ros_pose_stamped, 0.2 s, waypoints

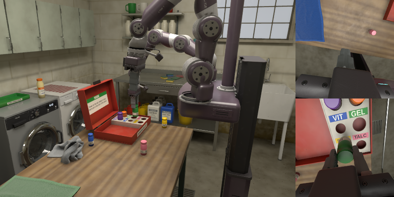R 504 -253 153, -1 0 -100, -2 -100 0, 37. L 297 263 418, 10 1 -99, 0 -100 -1, 0. Base. Camera -22 1025 623, 31 -91 -29, -95 -32 1
right_pose: {position: {x: 0.5043, y: -0.2535, z: 0.1534}, orientation: {x: -1.000, y: 0.010, z: 0.003, w: 0.001}}
right_gripper: {position: 0.0369}
left_pose: {position: {x: 0.2972, y: 0.2628, z: 0.4177}, orientation: {x: -0.999, y: -0.001, z: -0.050, w: 0.004}}
left_gripper: {position: 0.0000}
base: {forward: 0.0000, left: 0.0000, turn_left: 0.000}

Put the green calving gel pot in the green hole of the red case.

right_pose: {position: {x: 0.5301, y: -0.2940, z: 0.1513}, orientation: {x: -0.996, y: 0.084, z: -0.002, w: -0.002}}
right_gripper: {position: 0.0323}
left_pose: {position: {x: 0.2971, y: 0.2625, z: 0.4177}, orientation: {x: -0.999, y: -0.001, z: -0.049, w: 0.004}}
left_gripper: {position: 0.0004}
base: {forward: -0.0001, left: 0.0000, turn_left: 0.000}
